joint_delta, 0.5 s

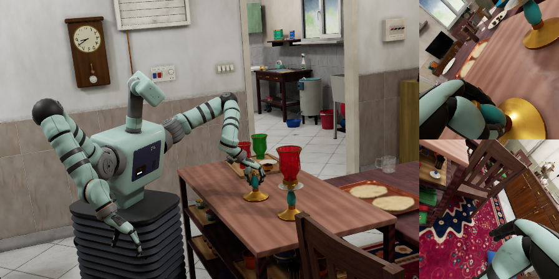R joints 20 146 -51 135 42 1 84, 353 -437 83, -9 2 -100, 100 1 -9, 81, tips 13 -10 103, 18 89 104, 3 90 105. L joints 117 77 -114 132 -152 86 -89, 490 252 69, 0 1 -100, -89 -45 0, 26, tips 13 -21 104, 17 -58 105, 3 -60 104. Torso joints 157. Base. Camera 1194 -1358 683, -48 85 -23, 88 47 -9

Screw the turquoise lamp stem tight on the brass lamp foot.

R499500502500501499501500 L471614495502553206259483t502475492i500516495m501509498 B500500500
